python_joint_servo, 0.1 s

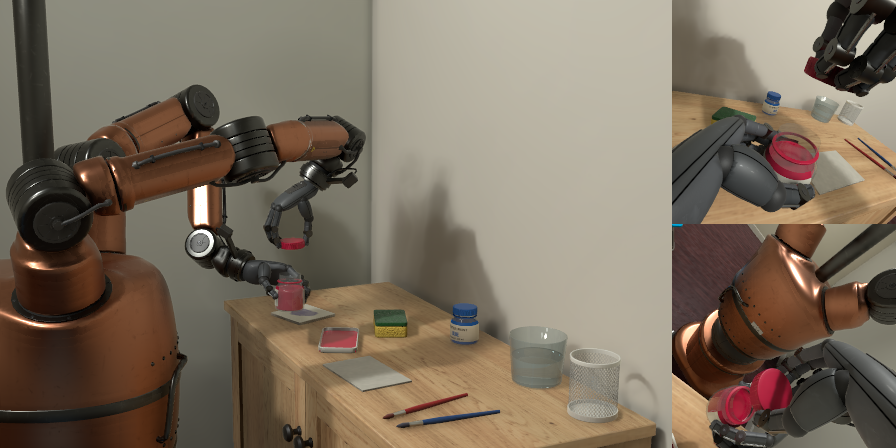R joints -22 84 49 45 -38 111 -131, 400 161 215, 0 1 -100, -97 -24 0, 39, tips 11 10 104, 17 63 105, 3 62 105, -11 55 102. L joints 54 52 13 137 -61 -58 43, 395 166 114, 33 -87 -38, -94 -35 0, 49, tips 12 -12 104, 17 -74 107, 3 -73 106, -11 -73 102. Torso joints 144. Camera 352 -1654 618, 7 98 -20, 100 -7 0
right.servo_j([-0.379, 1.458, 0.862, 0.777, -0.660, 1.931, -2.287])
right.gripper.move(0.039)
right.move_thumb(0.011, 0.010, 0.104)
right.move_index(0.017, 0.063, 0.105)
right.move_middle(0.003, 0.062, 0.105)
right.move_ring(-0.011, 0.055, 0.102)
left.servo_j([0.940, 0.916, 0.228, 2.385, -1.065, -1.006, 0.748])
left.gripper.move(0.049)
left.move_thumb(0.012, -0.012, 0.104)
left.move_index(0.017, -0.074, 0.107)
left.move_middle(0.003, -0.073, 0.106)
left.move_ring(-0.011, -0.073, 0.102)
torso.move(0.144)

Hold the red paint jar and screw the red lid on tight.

right.servo_j([-0.379, 1.457, 0.862, 0.779, -0.660, 1.929, -2.284])
right.gripper.move(0.025)
right.move_thumb(0.013, 0.034, 0.100)
right.move_index(0.017, 0.047, 0.102)
right.move_middle(0.003, 0.053, 0.103)
left.gripper.move(0.034)
left.move_thumb(0.012, -0.032, 0.100)
left.move_index(0.017, -0.071, 0.107)
left.move_middle(0.004, -0.058, 0.103)
left.move_ring(-0.010, -0.069, 0.102)
